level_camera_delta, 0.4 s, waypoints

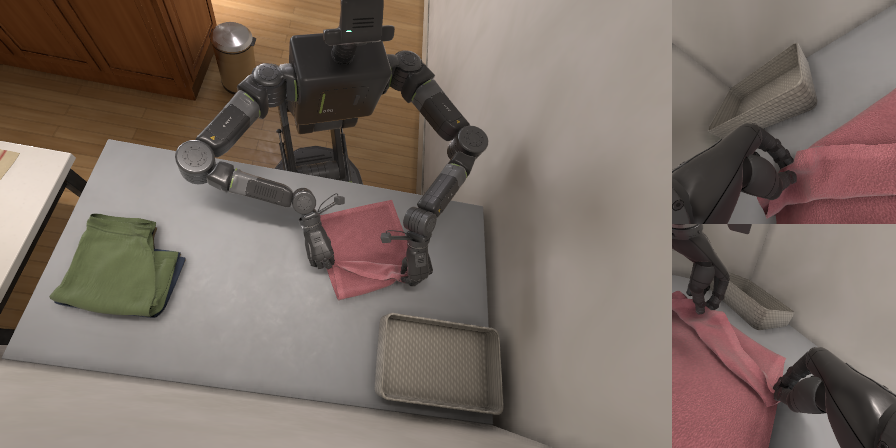R 101 999 270, 26 94 -23, 26 -30 -92, 0, tips 17 44 125, 22 52 126, 8 50 126, -12 47 122, -27 49 110. L 346 997 230, 0 100 -3, -25 3 97, 5, tips 17 -35 125, 23 -55 126, 9 -54 127, -12 -47 121, -28 -49 109. Base. Camera 1039, 11 92 37, 99 -12 0

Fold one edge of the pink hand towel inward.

R500500500t504540476i496475488m497488493r500500500l500500500 L513467503494503505495t504457477i496523489m496515492r500500500l500500500 B500500500
